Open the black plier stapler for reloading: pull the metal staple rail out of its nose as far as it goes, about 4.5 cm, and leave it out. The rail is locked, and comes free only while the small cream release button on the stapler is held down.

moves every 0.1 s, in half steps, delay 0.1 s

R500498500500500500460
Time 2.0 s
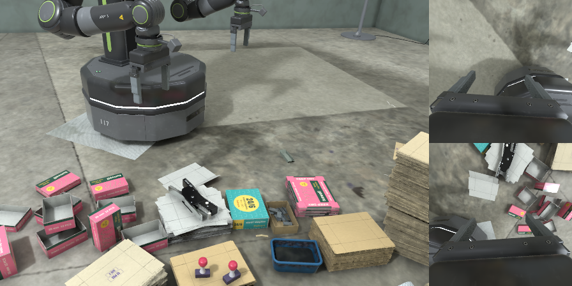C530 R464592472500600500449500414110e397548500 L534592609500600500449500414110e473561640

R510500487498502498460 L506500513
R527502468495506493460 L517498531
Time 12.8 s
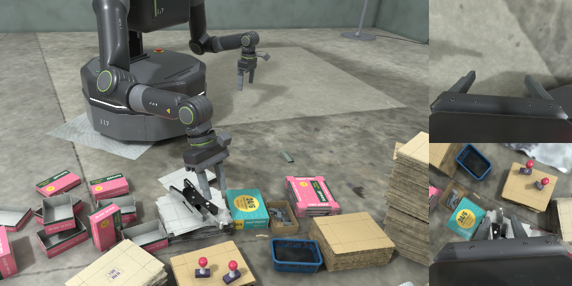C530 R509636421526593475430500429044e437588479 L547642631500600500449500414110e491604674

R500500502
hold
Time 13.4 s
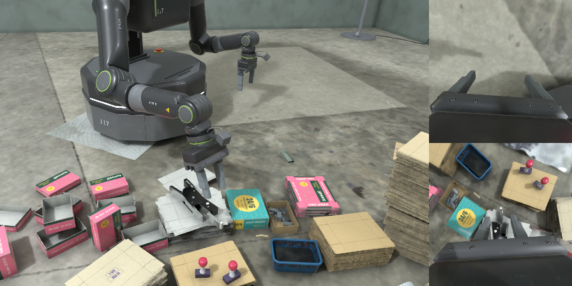C530 R509636422526593475430501429044e437588479 L547642631500600500449500414110e491604674

hold
hold
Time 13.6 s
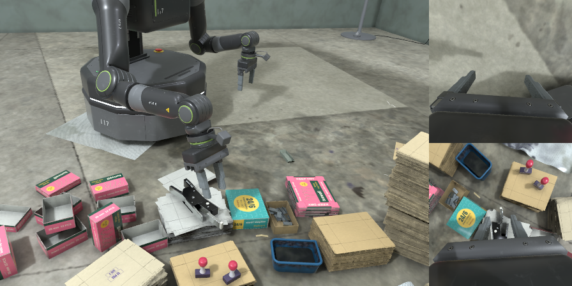C530 R509636422526593475430501429044e437588479 L547642631500600500449500414110e491604674

done
